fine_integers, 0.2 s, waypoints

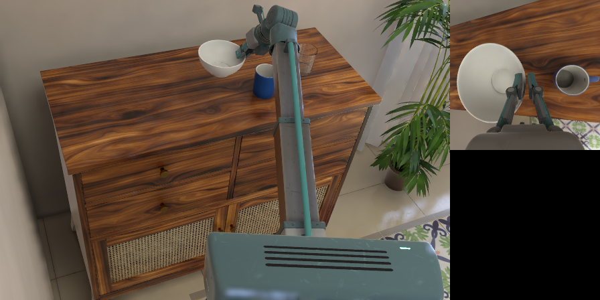R 1000 -256 181, 54 19 -82, -1 -97 -23, 10. Base. Camera -212 406 1122, 62 -33 -71, -39 -92 9
99990,-25632,18087,-28031,1067,-8125,1029,0,0,0

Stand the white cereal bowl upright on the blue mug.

99693,-28211,18187,-27996,1585,-8227,22,-21,-1,0
